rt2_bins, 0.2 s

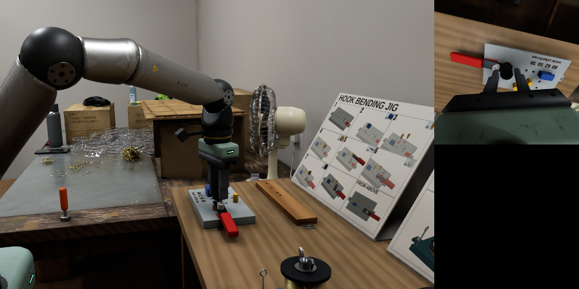R 578 76 65, 0 0 -100, -28 96 0, 35. Base. Camera 376 -798 374, 22 95 -21, 97 -23 -1

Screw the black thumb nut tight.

0 128 128 128 128 128 127 220 128 128 128
